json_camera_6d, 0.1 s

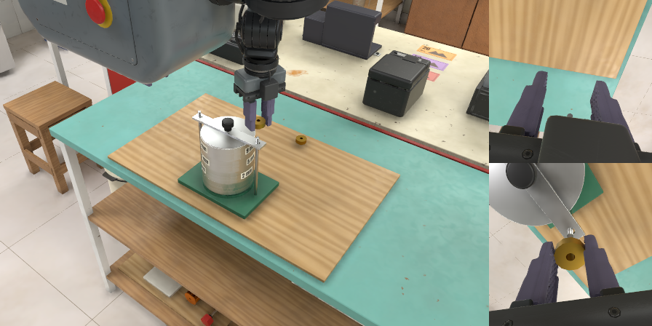R 30 -90 959, -1 76 65, 88 -30 38, 30. L -229 -223 1139, -1 77 64, -59 51 -62, 49. Base. Camera 791, 1 -77 -64
{"right": {"position": [0.030, -0.090, 0.959], "rotation": [-0.484, -0.569, 0.665, 0.875, -0.305, 0.376], "gripper": 0.030}, "left": {"position": [-0.229, -0.223, 1.139], "rotation": [0.804, 0.389, -0.449, -0.594, 0.512, -0.620], "gripper": 0.049}, "base": [0.000, 0.000, 0.000]}

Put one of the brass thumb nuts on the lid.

{"right": {"position": [0.030, -0.075, 0.972], "rotation": [-0.484, -0.570, 0.664, 0.875, -0.306, 0.375], "gripper": 0.000}, "left": {"position": [-0.229, -0.223, 1.139], "rotation": [0.804, 0.389, -0.449, -0.594, 0.512, -0.620], "gripper": 0.049}, "base": [0.000, 0.000, 0.000]}
